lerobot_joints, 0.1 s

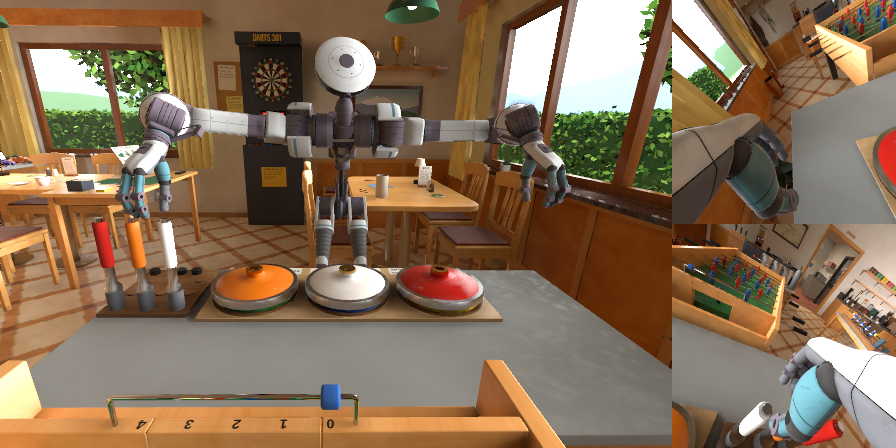R joints 141 73 -111 101 -111 60 -131, 776 -497 304, 3 2 -100, 97 -25 2, 50, tips 21 22 153, 30 93 155, 6 93 154. L joints 112 93 -78 116 66 -68 47, 623 571 302, -1 0 -100, -94 -34 0, 50, tips 22 -23 153, 30 -93 154, 6 -93 154. Torso joints 404. Base. Camera 1563 -43 505, -96 1 -29, 1 100 1
{"right_j1.pos": 140.7, "right_j2.pos": 73.2, "right_j3.pos": -110.9, "right_j4.pos": 101.0, "right_j5.pos": -111.1, "right_j6.pos": 59.6, "right_j7.pos": -130.7, "right_grip.pos": 42, "right_thumb_x.pos": 21.3, "right_thumb_y.pos": 22.3, "right_thumb_z.pos": 153.4, "right_index_x.pos": 29.8, "right_index_y.pos": 93.3, "right_index_z.pos": 154.7, "right_middle_x.pos": 5.6, "right_middle_y.pos": 93.1, "right_middle_z.pos": 154.4, "left_j1.pos": 112.1, "left_j2.pos": 93.0, "left_j3.pos": -77.5, "left_j4.pos": 116.1, "left_j5.pos": 66.0, "left_j6.pos": -68.2, "left_j7.pos": 47.4, "left_grip.pos": 42, "left_thumb_x.pos": 21.9, "left_thumb_y.pos": -23.3, "left_thumb_z.pos": 153.1, "left_index_x.pos": 29.7, "left_index_y.pos": -93.4, "left_index_z.pos": 154.4, "left_middle_x.pos": 5.9, "left_middle_y.pos": -93.4, "left_middle_z.pos": 154.5, "t1.pos": 404.3, "forward.pos": 0.0, "left.pos": 0.0, "turn_left.pos": 0.0}

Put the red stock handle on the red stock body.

{"right_j1.pos": 141.2, "right_j2.pos": 75.2, "right_j3.pos": -108.8, "right_j4.pos": 95.7, "right_j5.pos": -105.8, "right_j6.pos": 59.7, "right_j7.pos": -143.4, "right_grip.pos": 42, "right_thumb_x.pos": 21.7, "right_thumb_y.pos": 23.2, "right_thumb_z.pos": 153.3, "right_index_x.pos": 29.8, "right_index_y.pos": 92.8, "right_index_z.pos": 154.7, "right_middle_x.pos": 5.5, "right_middle_y.pos": 93.3, "right_middle_z.pos": 154.4, "left_j1.pos": 112.1, "left_j2.pos": 93.0, "left_j3.pos": -77.5, "left_j4.pos": 116.1, "left_j5.pos": 66.0, "left_j6.pos": -68.2, "left_j7.pos": 47.4, "left_grip.pos": 42, "left_thumb_x.pos": 21.8, "left_thumb_y.pos": -22.8, "left_thumb_z.pos": 153.0, "left_index_x.pos": 29.7, "left_index_y.pos": -93.6, "left_index_z.pos": 154.1, "left_middle_x.pos": 5.8, "left_middle_y.pos": -93.9, "left_middle_z.pos": 154.0, "t1.pos": 404.3, "forward.pos": -0.1, "left.pos": 0.0, "turn_left.pos": 0.0}
